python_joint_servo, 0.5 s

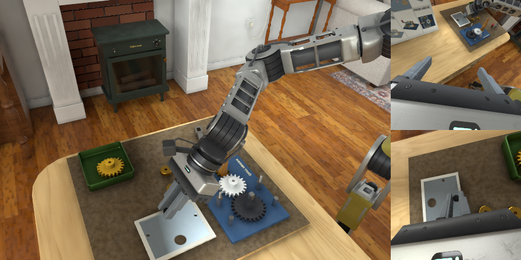R joints 50 52 -54 84 -139 63 46, 600 -371 45, 59 -15 -80, -25 -97 0, 15. L joints 48 42 -26 142 -105 89 17, 354 79 256, 41 -62 -67, -85 -52 -4, 110. Torso joints 461. Base. Camera 854 -58 601, -55 -53 -64, -72 69 4
right.servo_j([0.880, 0.901, -0.948, 1.473, -2.431, 1.091, 0.797])
right.gripper.move(0.015)
left.servo_j([0.841, 0.731, -0.453, 2.483, -1.834, 1.550, 0.302])
left.gripper.move(0.110)
torso.move(0.461)
base.move(0.000, 0.000, 0.000)

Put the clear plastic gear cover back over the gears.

right.servo_j([0.878, 1.091, -0.880, 1.859, -2.356, 1.301, 0.925])
right.gripper.move(0.000)
